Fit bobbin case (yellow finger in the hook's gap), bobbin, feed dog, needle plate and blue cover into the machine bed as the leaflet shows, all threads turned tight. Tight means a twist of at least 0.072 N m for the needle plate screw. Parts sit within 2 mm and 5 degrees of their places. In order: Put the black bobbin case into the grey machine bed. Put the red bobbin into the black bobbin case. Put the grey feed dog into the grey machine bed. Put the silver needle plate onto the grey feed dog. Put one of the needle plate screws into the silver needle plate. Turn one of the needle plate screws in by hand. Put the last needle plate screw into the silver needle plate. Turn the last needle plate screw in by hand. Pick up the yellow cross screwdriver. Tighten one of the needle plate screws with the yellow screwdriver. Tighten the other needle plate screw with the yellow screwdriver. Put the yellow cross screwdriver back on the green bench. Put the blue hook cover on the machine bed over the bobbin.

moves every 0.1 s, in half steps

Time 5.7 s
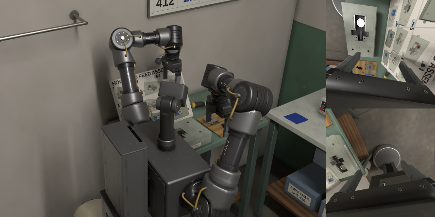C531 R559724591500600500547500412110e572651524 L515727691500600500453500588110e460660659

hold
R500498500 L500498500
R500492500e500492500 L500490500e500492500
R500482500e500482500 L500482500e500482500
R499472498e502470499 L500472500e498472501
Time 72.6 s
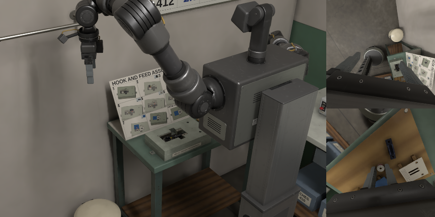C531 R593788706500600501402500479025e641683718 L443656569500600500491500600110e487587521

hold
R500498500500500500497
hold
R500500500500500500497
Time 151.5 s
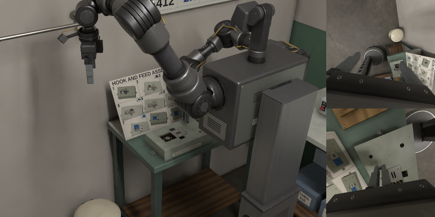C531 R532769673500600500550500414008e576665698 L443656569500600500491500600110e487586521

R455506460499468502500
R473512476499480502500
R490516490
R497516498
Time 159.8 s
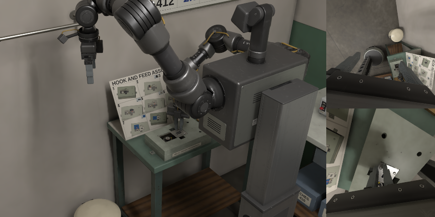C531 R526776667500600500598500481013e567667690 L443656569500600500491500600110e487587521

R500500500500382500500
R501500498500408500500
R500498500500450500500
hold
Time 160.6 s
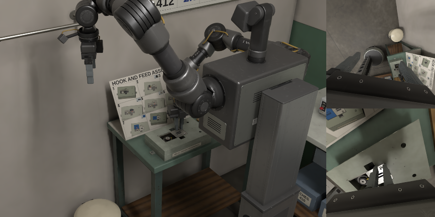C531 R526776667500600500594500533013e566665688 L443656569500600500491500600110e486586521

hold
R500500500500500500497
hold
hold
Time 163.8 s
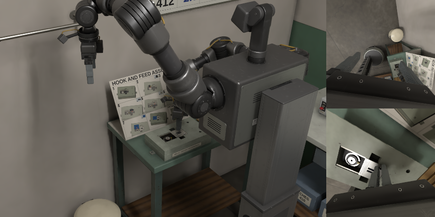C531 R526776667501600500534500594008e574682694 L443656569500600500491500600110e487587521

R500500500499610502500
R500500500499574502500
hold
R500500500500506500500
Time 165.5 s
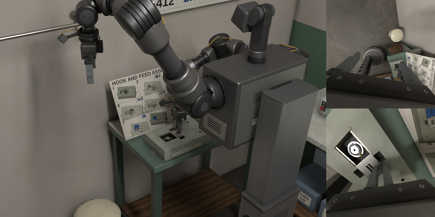C531 R526776667500600500474500597014e572678693 L443656569500600500491500600110e487587521

R500498500500382500500
R500498500500382500500
R500500500500382500500e484468488
R500500500500382500500
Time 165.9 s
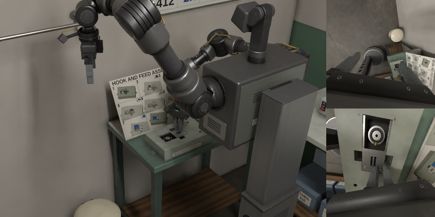C531 R526776667500600500417500555014e569672691 L443656569500600500491500600110e487587521

R500500500500384500500
R501498498500382500500e493482493 Le500498500
R502498501500380500500e495490497
R502500501500384500500e498496499 Le500498497
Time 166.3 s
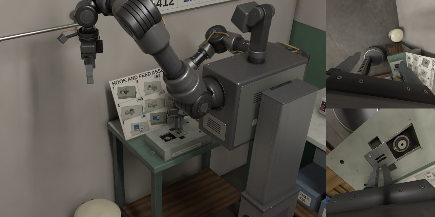C531 R526776667500600500406500466014e567668690 L443656569500600500491500600110e487587521

R502502501500382500500e502500501 Le498500496
R500500500500382500500
R500500500500382500500e498498499
R498500499500382500500e504506505 Le502500501
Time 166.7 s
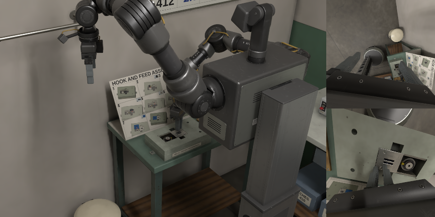C531 R526776667500600500452501412014e567667689 L443656569500600500491500600110e487587521

R500500500500382500500e504506505 Le502498501
R500498500500380500500e503500502 Le501498498
R502500501500380500500e499500502
R501500498500382500500e500500500
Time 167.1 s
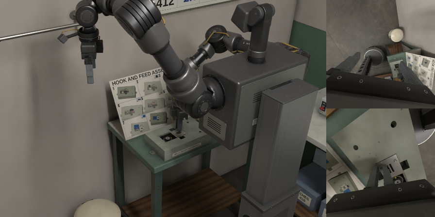C531 R526776667500600500533500406014e567668690 L443656569500600500491500600110e487587521

R500500500500382500500e502502501
R500500500500382500500e499502502
R502502501500382500500e500500500
R502500501500382500500
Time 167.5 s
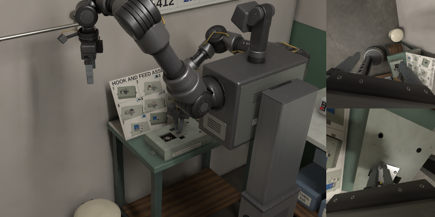C531 R526776667500600500596500471014e567667690 L443656569500600500491500600110e487586521

R500500500500384500500
R500498497500408500500
R500498500500450500500
hold
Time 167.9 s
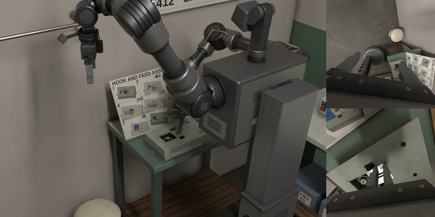C531 R526776667500600500595500532014e565663687 L443656569500600500491500600110e486586521

hold
hold
R500500500500500500496
hold
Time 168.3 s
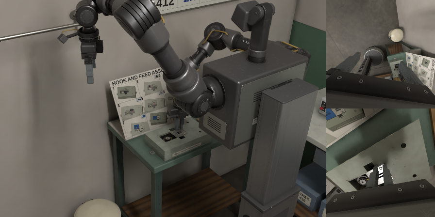C531 R526776667500600500594500533014e565663687 L443656569500600500491500600110e486586521

hold
R500498500500500500497
hold
hold
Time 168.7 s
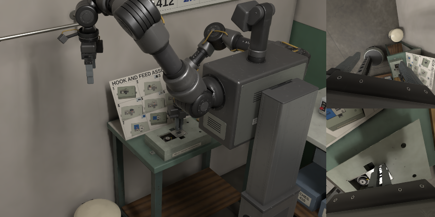C531 R526776667500600500594500533008e565663687 L443656569500600500491500600110e486586521

R500498500500508500500
R500500500500546500500
R498500499500588500500
R498500499500612500500
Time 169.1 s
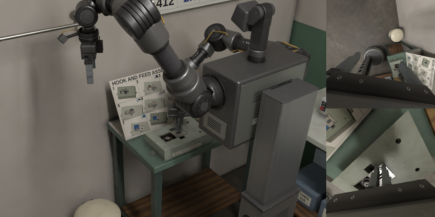C531 R526776667500600500599500513008e567666689 L443656569500600500491500600110e486586521

R498500499499618502500
R498500499499618502500
R498500499499620502500
R498500499500620500500
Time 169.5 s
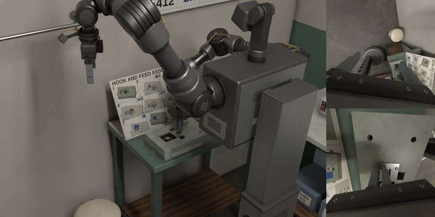C531 R526776667500600500570500428008e570673692 L443656569500600500491500600110e486586521

R498500499500618500500
R498500499502618501500
R498500499502618501500
R498500499499618502500e513528507
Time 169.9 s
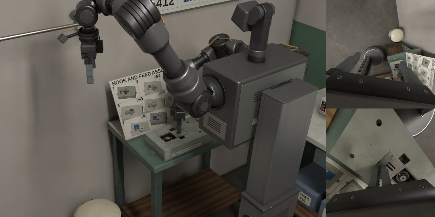C531 R526776667501600501494501400008e572680693 L443656569500600500491500600110e486586521

R498500499499618502500
R498500499499618502500e505510503
R498500499500618500500
R498500499500616500500e500498500
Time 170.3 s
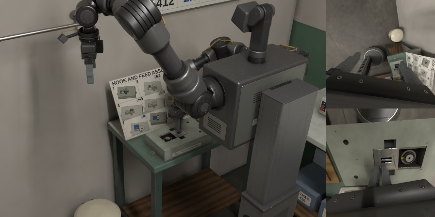C531 R526777667500600500422500437008e574683694 L443656569500600500491500600110e487587521

R500500500500618500500
R500500500502618501500e500496500
R500500500500616500500e502498501
R500500500500618500500e496490499
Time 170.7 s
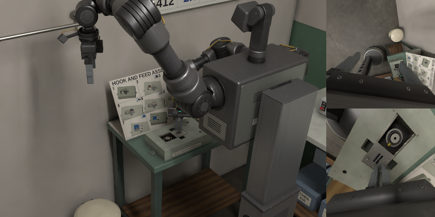C531 R526777667500600500401500515008e574683694 L443656569500600500491500600110e487586521

R500500500500618500500e500500500
R500500500500620500500e500498500
R500500500500618500500e503506500
R500500500500618500500e500500500
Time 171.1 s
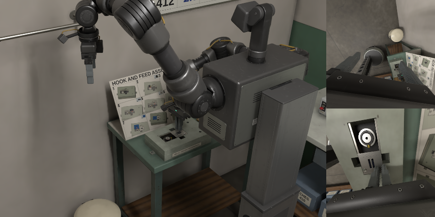C531 R526777667500600500436500577008e574683694 L443656569500600500491500600110e487586521

R500500500500618500500e500498500
R500500500500618500500e502500501
R500500500500618500500
R500500500500618500500e509524501
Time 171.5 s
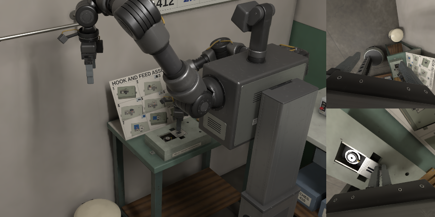C531 R526777667500600500514500599008e574684694 L443656569500600500491500600110e487586521

R500500500499610502500
R500500500500574503500
hold
R500500500500506500500
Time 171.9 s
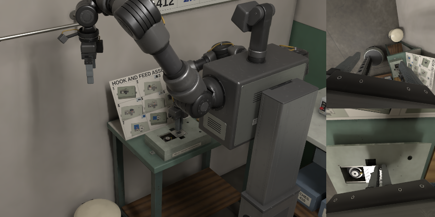C531 R526777667499600500570500572008e576688694 L443656569500600500491500600110e487586521

hold
hold
R500500500500498500506
hold
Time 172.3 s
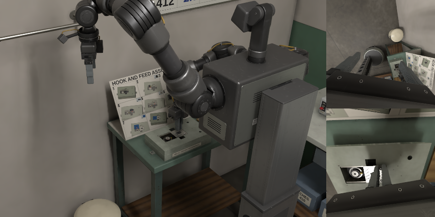C531 R526777667500600500570500572008e576688694 L443656569500600500491500600110e487586521

hold
hold
hold
hold
R500498500500476500500
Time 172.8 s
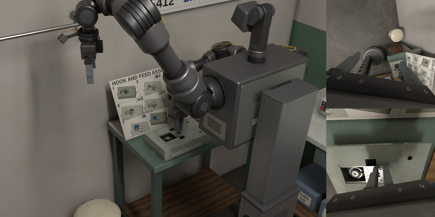C531 R526777667500600500569500573014e576688694 L443656569500600500491500600110e487586521

R500498500500432500500e494480501
R500500500500398500500
R500500500500384500500e488466499
R500500500500382500500
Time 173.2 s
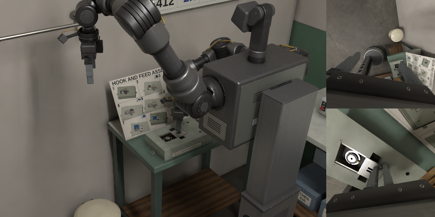C531 R526777667500600500506500600014e574683694 L443656569500600500491500600110e487587521

R500498500500380500500
R500498500500380500500
R500500500500382500500e487466493
R500500500500384500500
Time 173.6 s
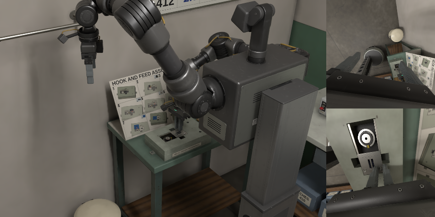C531 R526777667500600500430500571014e572677693 L443656569500600500491500600110e487587521

R500500500500382500500
R501498498500382500500
R500498500500384500500e487466488
R500500500500382500500
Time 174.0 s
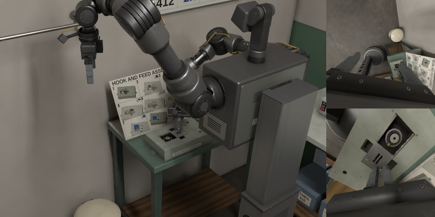C531 R526777667500600500400500496014e569671691 L443656569500600500491500600110e487586521

R500500500502382501500e489482492
R502500501502384501500e497492498
R502498501500384500500e500496500
R502498501500384500500e499498502
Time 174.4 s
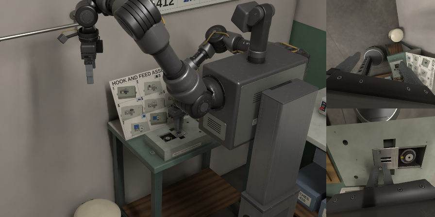C531 R526776667500600500435500424014e567668690 L443656569500600500491500600110e487587521

R500500500500380500500e498498499
R500500500500380500500e498498499
R501500498500380500500e500504503
R501500498500382500500e502502501
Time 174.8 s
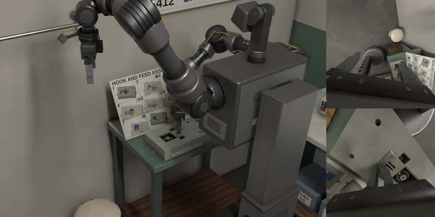C531 R526776667500600500513500401014e567667690 L443656569500600500491500600110e487587521

R500500500500382500500e499504502
R499500502500382500500e500498497
R500500500500382500500e498498499
R500500500500382500500e500502500 Le502500501
